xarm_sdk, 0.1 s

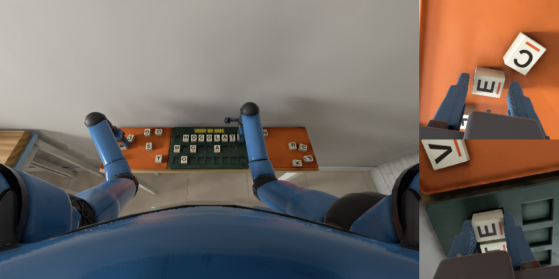R 525 -170 45, 0 0 -100, -100 0 0, 37. L 480 470 38, 0 0 -100, 10 -100 0, 50. Base. Head 0 62. Camera 94 0 821, 47 0 -88, 0 -100 0
right.set_servo_cartesian([525.2, -170.0, 45.2, 179.9, 0.0, -89.9])
right.set_gripper_position(335)
left.set_servo_cartesian([479.9, 470.0, 37.6, -179.9, 0.0, 5.7])
left.set_gripper_position(452)
base.move(0.0, 0.0, 0.0)
head.move(-0.1, 62.0)

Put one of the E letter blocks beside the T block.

right.set_servo_cartesian([525.4, -169.9, 36.9, 180.0, 0.0, -89.9])
right.set_gripper_position(245)
left.set_servo_cartesian([480.1, 470.0, 29.3, -179.9, -0.1, 5.7])
base.move(0.2, -0.1, 0.0)
